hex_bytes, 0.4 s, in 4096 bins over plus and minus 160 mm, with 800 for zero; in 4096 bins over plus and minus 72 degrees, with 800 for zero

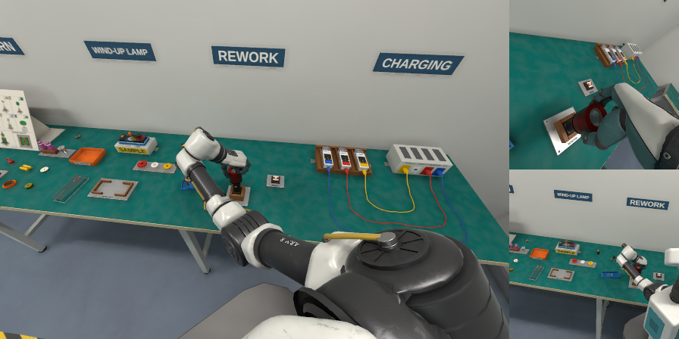R -73 601 533, 0 100 -1, 89 1 45, 44, tips 16 15 124, 24 74 125, 6 73 125, -10 41 64, -21 40 57. Base. Head -34 47. Camera 758, 0 74 67, 100 0 0

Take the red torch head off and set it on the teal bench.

8078007FE7FA8002EEB2F7F68207F38007ED7FF7FF7D47F98018007D67FF7FF7E0800800800800800
